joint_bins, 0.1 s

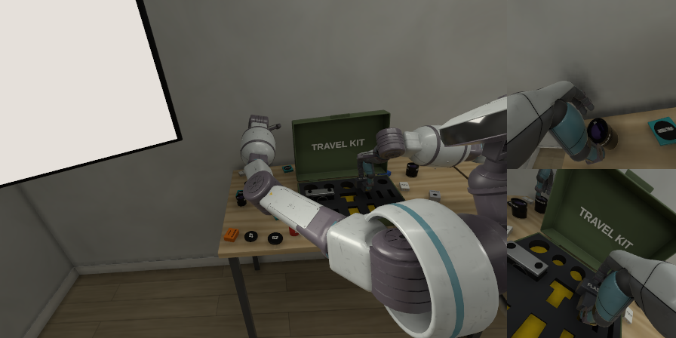R joints 106 36 -72 124 45 -101 83, 671 -29 920, 0 1 -100, 99 -10 0, 33, tips 22 20 153, 22 92 154, 8 56 79. L joints 109 27 -53 45 43 -67 26, 1073 351 913, 0 0 -100, -97 -23 -1, 81, tips 21 -7 153, 34 -109 155, 9 -109 154. Torso joints 348. Base. Camera -223 477 1601, 86 -6 -51, -15 -98 -14

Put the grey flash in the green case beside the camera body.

129 119 126 124 126 122 134 39 128 128 128 128 128 128 128 128 128 128 128 128 128 128 128 128 175 128 128 128 128 128 128 128 128 128 128 128 128 128
